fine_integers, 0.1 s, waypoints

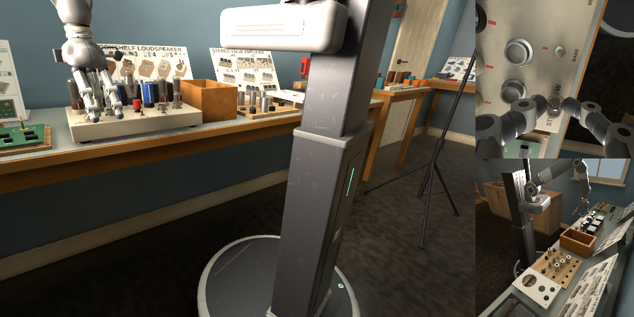R 469 343 919, 0 0 -100, -99 10 0, 17, tips 0 -21 176, 30 102 173, 0 19 178, -30 102 173. Base. Camera -289 625 1086, 57 -71 -41, -77 -64 4
46884,34296,91871,21053,-23306,-50,1681,0,-2098,17577,3034,10160,17304,0,1912,17803,-3034,10174,17315,0,0,0

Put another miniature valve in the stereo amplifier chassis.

46814,33312,91027,20985,-23384,-32,133,0,-1614,17404,3034,10148,17353,0,1306,17603,-3034,10027,17386,-54,-4,-6
